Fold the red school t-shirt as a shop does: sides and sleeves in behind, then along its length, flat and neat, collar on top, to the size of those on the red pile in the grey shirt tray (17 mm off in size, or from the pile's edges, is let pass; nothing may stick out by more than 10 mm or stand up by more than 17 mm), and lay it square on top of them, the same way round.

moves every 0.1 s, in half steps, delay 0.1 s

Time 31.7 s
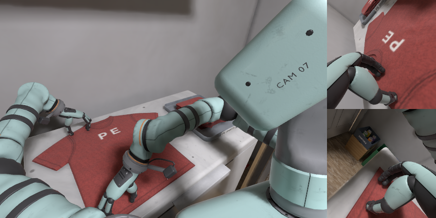C531 R478608306500600499422499438046t512510604i518568605m504569605e556565363 L419609380500600500422500437046t513490604i518431606m504431605e421575299

R503502500 L503500497
R504502498 L503500497
R503502497 L503500497
R501502498 L504502498
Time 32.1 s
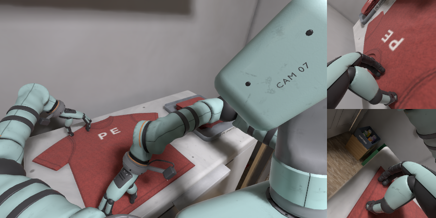C531 R478609306500600499422499438046t512510604i518568605m504569605e556565363 L419609380500600500422500437046t513490604i518431606m504431605e421576299

R503502500
R503502500
Rt501500500
L501500498
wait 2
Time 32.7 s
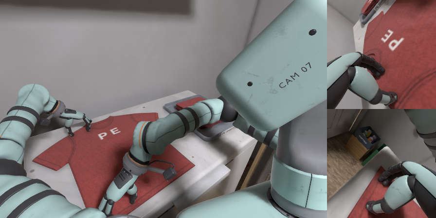C531 R478610306500600499422499438046t512510604i518569605m503569605e556566363 L420610380500600500422500437046t513490604i518431605m503431605e421576299

Rt501499500i500501500
hold
L503502497
hold
Rt501501500i500499500 Lt500499500
R501504498t501510499i500494499m500497499 L501500498t501489499i500506499m500503500
Rt501519497i500488498m500494499 Lt501480497i500512498m500506499
R503502500t502524496i500485498m500492499 Lt502476495i500516498m500508499
Rt502524494i500485497m500490499 L501502498t501479494i500515497m500510498
Rt501514496m500492499 Lt500490497i500509498m500507499
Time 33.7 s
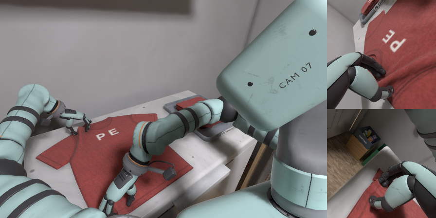C531 R478610306500600499422499438024t513525602i518559604m504563604e556566363 L419610380500600500422500437022t514474602i518441604m504437604e421576299

Rt500503500i500495500m500495500 Lt499500501i500503500m500504500
Rt499496502i500500501m500498501 Lt499506503i500499501m500501501
R501502498t499494503i500501501 Lt499507504i500498502m500500502
Rt499494502 L503500497t499506502
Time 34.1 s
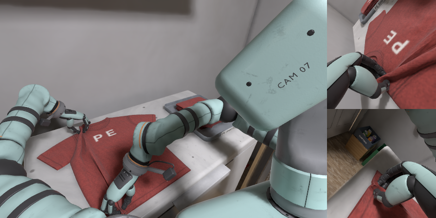C531 R478610306500600499422499438007t514534601i518551603m504556603e556566363 L419610380500600500422500437008t514467601i518448603m504444603e421576299

R503502500t500495502i500502501m500500501 Lt500505502m500500501
Rt500495502i500503502 Lt500503501m500501501
hold
Rt500494501i500504501m500502501 Lt500504501i500497501m500499501
Rt500491501i500507501m500504501 Lt500508501i500494501m500496501
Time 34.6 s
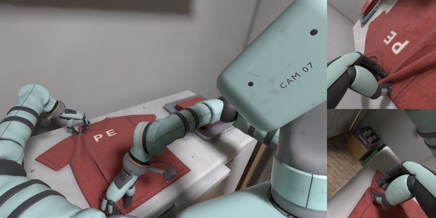C531 R478610306499600499422499438012t513529603i518552604m504555604e556566363 L420610380500600500422500437014t513473604i517447604m504445605e421576299

Rt500489501i500509501m500505501 Lt500509501i500492501m500494501
R501502498t500490501i500509501m500506501 Lt500509501i500492501m500494501
Rt500491501i500508501m500505501 Lt500507500i500493500m500494500
Rt500492501m500504501 L501502498t500506500i500494500
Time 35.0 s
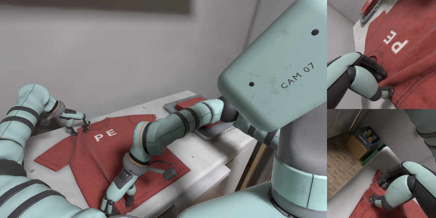C531 R478610306499600499422499438024t513521604i517558605m504559605e556566363 L420610380500600500422500437025t513479604i517442605m504441605e421576299

Ri500505500 Lt500505500m500496500
Rt500499500i500501500m500501500 Lt500500501i500499500m500499500
R503502500t501511499i500494499m500497500 L501500498t501487498i500506499m500503500
Rt502522495i500486497m500493498 Lt502474493i500515497m500508498
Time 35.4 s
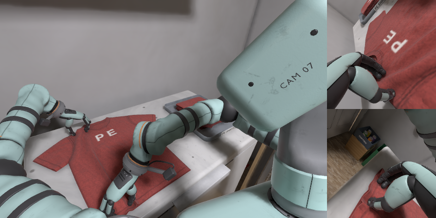C531 R478610306500600499422499438032t513517604i517562605m504561605e556566363 L419610380500600500422500437033t512484604i517438605m504438605e421576299

Rt503532489i500479494m500489497 Lt504464485i500522493m500512497
Rt503529487i499480493m500489497 Lt503472486i499519493m500512496
R501500498t502518491i499487495m500492498 L504498498t502484492i499513495m500508498
Rt501511495i499490497m500496499 L504498498t501490496i499510497m500504500
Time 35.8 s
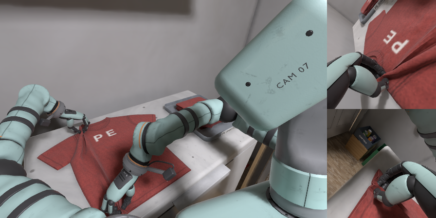C531 R478610306500600499422499438002t514536600i518550603m504552603e556566363 L419610380500600500422500437001t514462599i518449603m504447602e421576299

R503502500t501507498i501492498m500498500 Lt501494498i500508498m500502500
R503502500t501502500i501495500m500499501 L501502498t500498500i501505499m500501500
Rt500500501i501497500 Lt500501502i501504500m500501501
Rt500498501i500498500m500500501 Lt499504502i501502500m500500501
Rt500498501i500499500 Lt499505502i500500501m500499501
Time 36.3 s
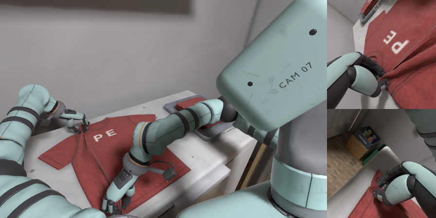C531 R478610306499600499422499438004t513534602i517550604m503551604e556566363 L419610380500600500422500437002t514463601i517449604m503448604e421576299

Rt500498501
Rt500497501i500501501 Lt500504502i500499501
Rt500495502i500503501m500501501 L501502498t499505502i500499501m500501501
Rt500502500i500499500m500500501 Lt500499500i500500501m500500501
Rt501510497i500495498m500497499 Lt501491497i500505498m500503499
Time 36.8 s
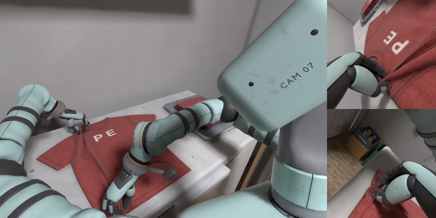C531 R478610306499600499422499438007t513531603i517550604m503551604e556566363 L419610380500600500422500437007t513469603i518450604m503449604e422576299

Rt501513495i500492497m500496498 Lt501487495i500507497m500504498
Rt502517493i499489496m500494498 L501502498t502484494i500509496m500505498
R503502500t503525486i499483492m501491496 Lt503477488i499515493m500508497
Rt504528484i499481491m501490496 Lt504473484i499518491m501509496
Rt505529483i500479490 Lt504471483i499520491m501510496
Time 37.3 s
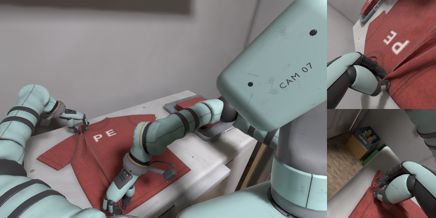C531 R478610306500600499422499438002t513535602i517549604m504550604e556566363 L419610380500600500422500437001t514465603i517452604m503451604e422576299

Lt504471482i500520490
Rt504529482m500489495 L501502498i500521490
Ri500478489 Lt505470481i500522489m500510495
Rm500488495
hold
Rt505530482
Lt504469481
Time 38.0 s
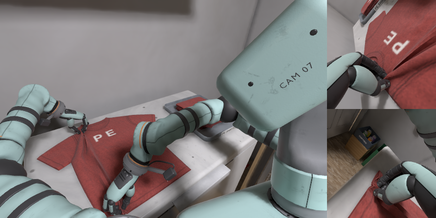C531 R478610306499600499422499438001t513536603i517549604m502549604e556566363 L419610380500600500422500437001t514465603i518452604m504452604e422576299

hold
Ri500477489
R501502498 L501500498
R501496498t505530481 L501494498m500511495
R501488498t505531481m502489495 L501486498
R501476498497500503500i500477488 L503474497502502501500
R503464497 L503464497503502503500
